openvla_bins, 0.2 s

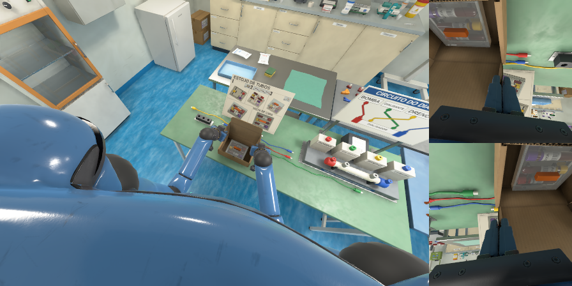R 256 24 840, 20 -24 95, -96 -22 15, 6. L 61 -66 886, 43 -13 89, -77 -57 28, 6. Base. Camera 1714, 0 -48 -88

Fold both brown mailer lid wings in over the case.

122 130 130 140 141 149 0 130 134 128 137 124 101 0 128 128 128
